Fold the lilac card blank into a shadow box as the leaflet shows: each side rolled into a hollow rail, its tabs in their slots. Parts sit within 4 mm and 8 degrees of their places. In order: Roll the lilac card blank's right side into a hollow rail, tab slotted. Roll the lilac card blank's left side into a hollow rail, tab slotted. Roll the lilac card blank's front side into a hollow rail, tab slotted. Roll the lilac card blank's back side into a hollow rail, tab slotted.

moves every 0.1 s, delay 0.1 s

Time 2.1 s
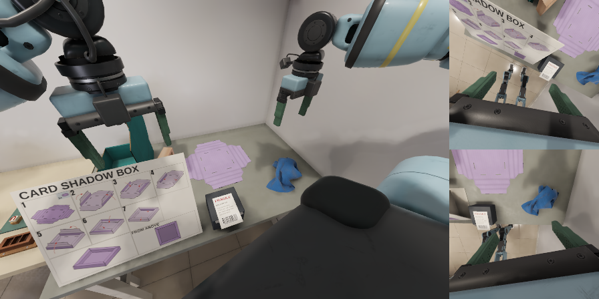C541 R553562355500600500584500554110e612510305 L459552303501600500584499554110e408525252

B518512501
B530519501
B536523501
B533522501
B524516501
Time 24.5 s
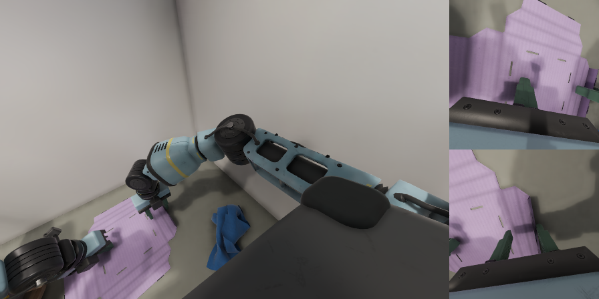C541 R438645320496600497575505566050e510558322 L405646292502591541574471561000e374553213

R494510497
R490505494e490502492
R491502495e492499493
hold
hold
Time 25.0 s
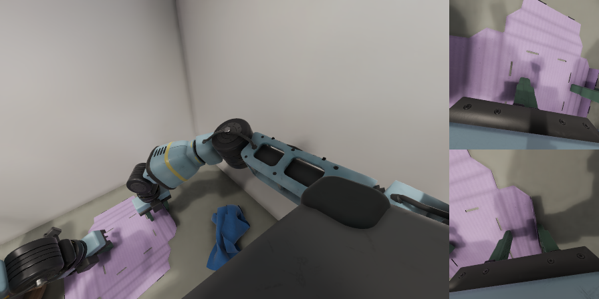C541 R437648319497600498575504566051e507559320 L405647292502591541574472561000e373553214

R495501498499499501500
hold
R495500498
R494496498501500499500
R494492497502500497500
R492491496
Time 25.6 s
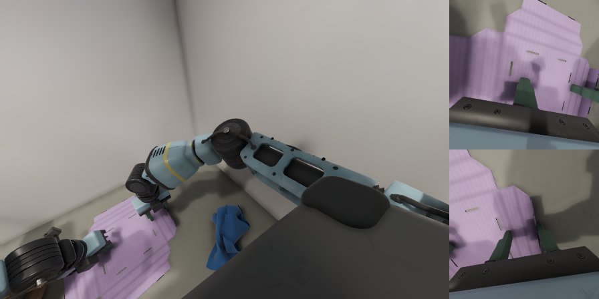C541 R437647319499600500575501566051e506558319 L405647292502591541574472561000e373553213

R491493494
R489496492498499502500
R486498490497499504500
R484501488496499505500
R484504488496499505500
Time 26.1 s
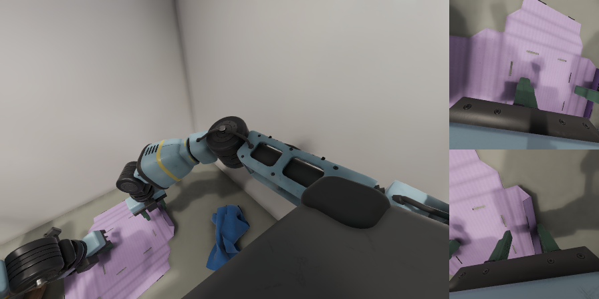C541 R434643317499600499575501566051e504557318 L405647292501591541574472561000e373553214

R488507492495500505500
R492508495495500505500
R494508497496500504500
R496508499497500503500
R501508503
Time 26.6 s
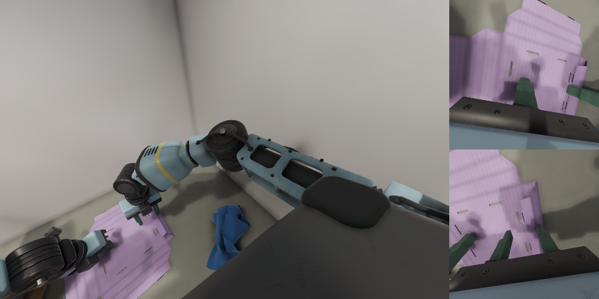C541 R430644313492599493574510566050e505560318 L405647292502591541574471560000e374553214

R506508507500500499500
R510509511503500497500
R509508510504500496500e498497500
R506509508503500495500e495499496
R500507504503500496500
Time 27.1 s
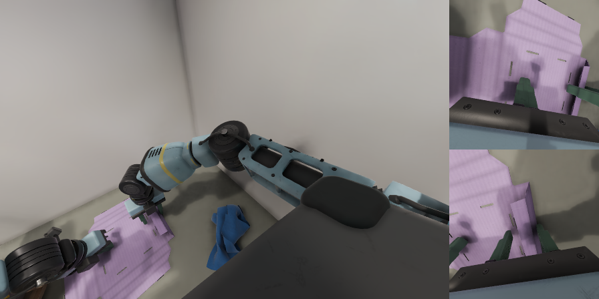C541 R433647316496600497575505566050e505559318 L405646292502591541574471561000e374553213

R497504500501500499500
R495502497499500501500
R495497497496500503500
R495491497494500506500
R493487495492499509497
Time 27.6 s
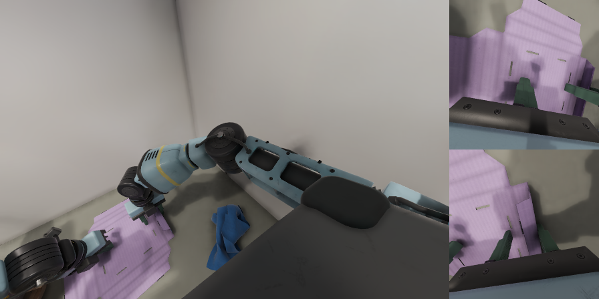C541 R433647316495600496575506566051e506559319 L405647292502591541574471561000e374553213

R490486493491499510500
R486489490492500509500
R487494490495500505500
R498503500501499498500
R510511511506500492500
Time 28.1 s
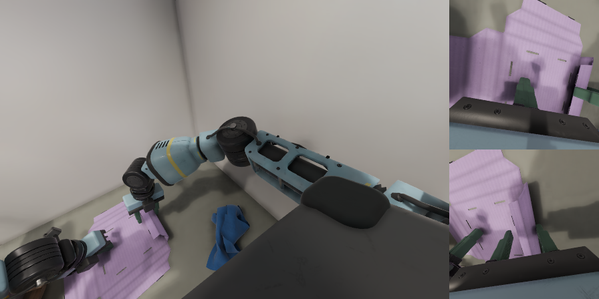C541 R429641313484598486573521565048e509559322 L405647292502591541574471561000e373553214

R511518512508500491503e488499492
R504520507507500492500
R497511500
R493501496499500501500
R493492497494500507500
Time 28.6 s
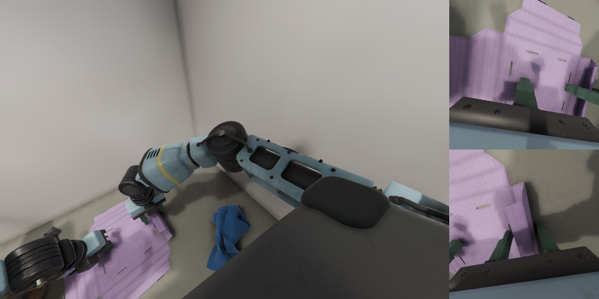C541 R432647315496600496574505567051e505559318 L405646292502591541574471560000e374553214

R495488498491500510500
R494488497491500509497
R493491497494500507500
R492496495
R493500496498500501493
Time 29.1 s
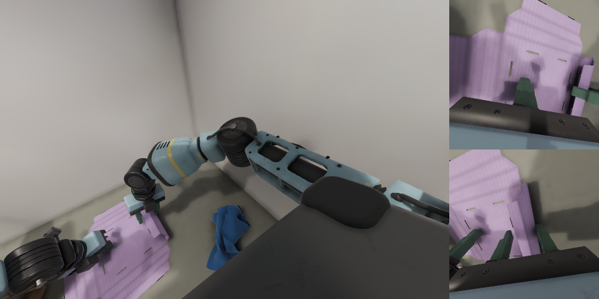C541 R430642313482597485572524565049e511559323 L405646292502591541574471561000e374553213

R496501498498500501500
R500503502498500501493
R502505503502500497500
R501508503507500491496
R500508503510500489500
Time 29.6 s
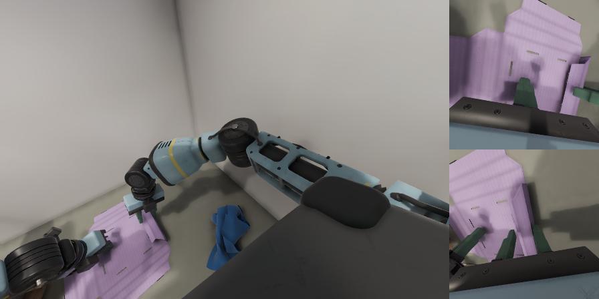C541 R429642313484598486573521565031e508559321 L405646292502591541574471561000e373553213

R501508503509500489497
R501506503507500491500e483496486
R499505502505500494497
R498504501504500496500
R496504499502500497495
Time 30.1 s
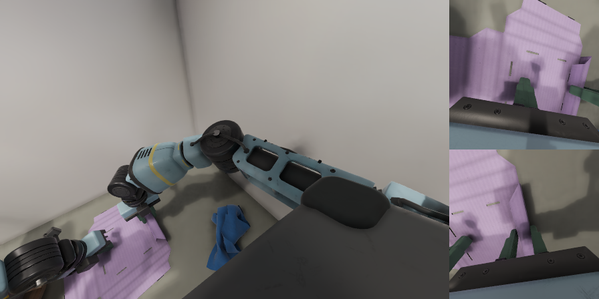C541 R430644313500600500575501567026e500557314 L405646292502591541574471561000e374553213

R496505499501500499500
R495506498
R495507498
R496509499
R497510500498500501500
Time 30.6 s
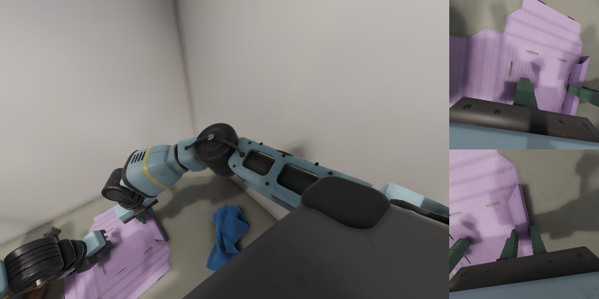C541 R430644313502600502575497566024e498558313 L405646292502591541574471561000e373553214

R498511501498500502500
R498512501498500502500
R499512501
R499512501
R499512501
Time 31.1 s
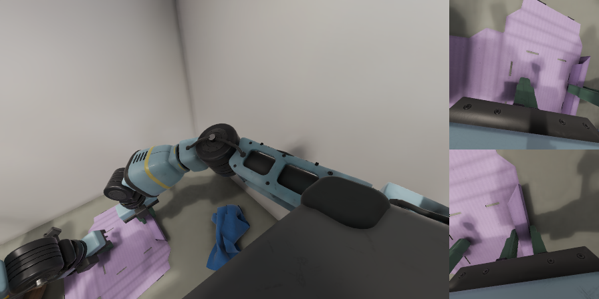C541 R430645314501600501575499566025e500559314 L405646292502591541574471560000e373553214

R499512501
R499510500
R499509500
R499509501
hold
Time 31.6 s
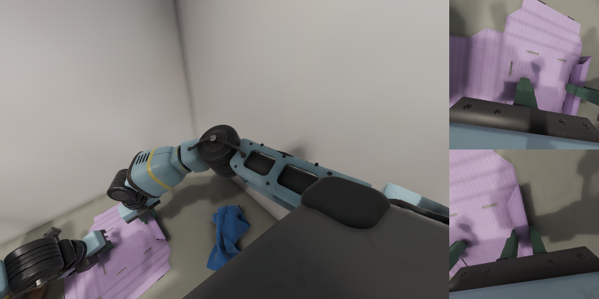C541 R430647314500600501575499567024e500560314 L405646292502591541574471560000e373553214

R499507500499500500530
R499501500
R498491501499500500524
R498482501
R500478502
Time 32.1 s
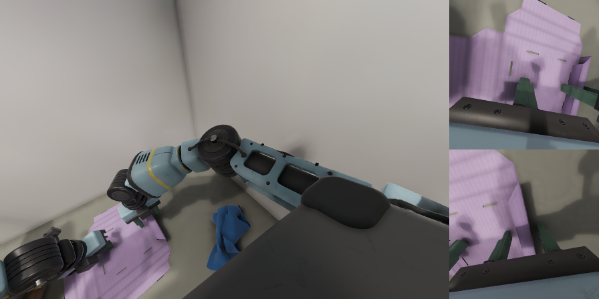C541 R430645313500600500575500567056e501557315 L405646292502591541574471560000e374553213

R500486502500500500500
hold
hold
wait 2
R499502502
R498503503
